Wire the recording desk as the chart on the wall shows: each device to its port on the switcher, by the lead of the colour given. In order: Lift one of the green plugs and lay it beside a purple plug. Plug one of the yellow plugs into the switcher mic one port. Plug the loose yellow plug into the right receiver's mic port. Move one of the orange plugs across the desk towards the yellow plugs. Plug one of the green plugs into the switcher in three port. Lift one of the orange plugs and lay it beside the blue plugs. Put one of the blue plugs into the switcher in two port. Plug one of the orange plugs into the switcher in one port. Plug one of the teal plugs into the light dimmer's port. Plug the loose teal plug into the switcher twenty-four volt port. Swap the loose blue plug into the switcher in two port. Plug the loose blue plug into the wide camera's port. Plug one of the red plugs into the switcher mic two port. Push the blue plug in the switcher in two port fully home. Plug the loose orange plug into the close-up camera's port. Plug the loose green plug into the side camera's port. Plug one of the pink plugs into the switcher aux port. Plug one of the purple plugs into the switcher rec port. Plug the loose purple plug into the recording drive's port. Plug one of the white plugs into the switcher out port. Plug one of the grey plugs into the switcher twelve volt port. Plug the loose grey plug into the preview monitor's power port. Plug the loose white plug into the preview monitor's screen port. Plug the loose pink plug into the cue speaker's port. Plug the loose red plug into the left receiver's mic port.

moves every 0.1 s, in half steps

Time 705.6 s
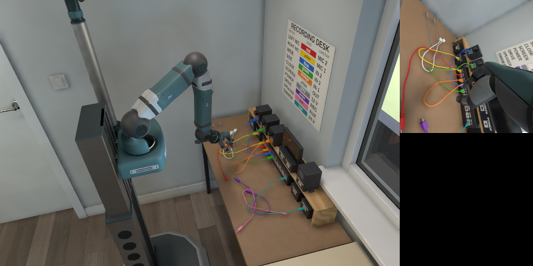C537 R515762554538592493555483582011t515528625i516565626m506543574e482629533

R532500434512532509500
R528500433512532509500
R526498432510532509500
R525498432510530509500
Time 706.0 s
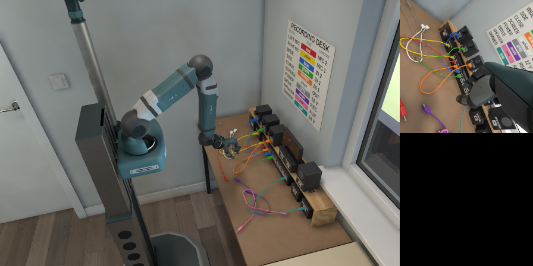C537 R521762540530595494573481565011t515528625i516565626m506543574e487628524

R523500431512532509500
R521500431513532507500
R517500430513532507500
R515500430513532507500
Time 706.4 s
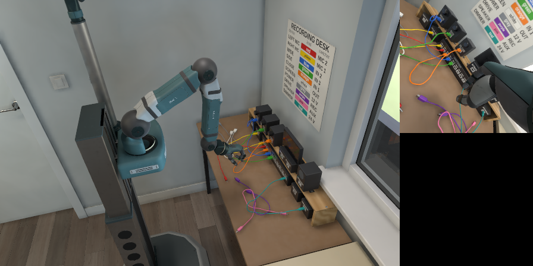C537 R524762526523597497588480544011t515528625i516565626m506543574e491628514

R512500431513532507500
R510498431513532505500
R509498430513532505500
R507500430513532505500
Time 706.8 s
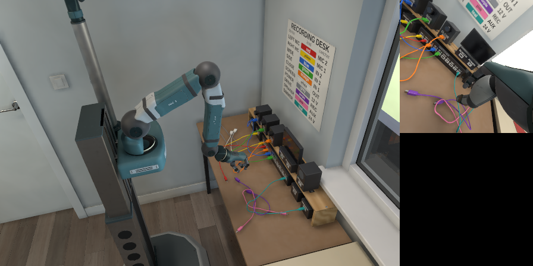C537 R526762513519598502596481521011t515528625i516565626m506543574e494627504

R504500431511530505500
R500500432512530503500
R498500432514532503500
R496500431514532503500
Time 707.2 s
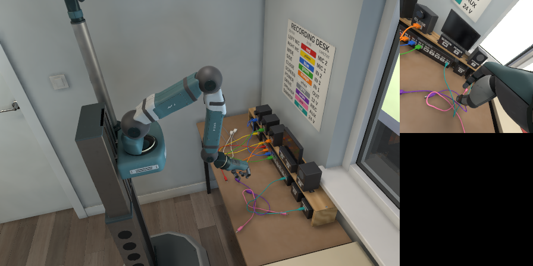C537 R526762499517598508599483496011t515528625i516565626m506543574e495627494

R494502431514532503500
R492504432514532501500
R491508434514532501500
R489514436514532501500
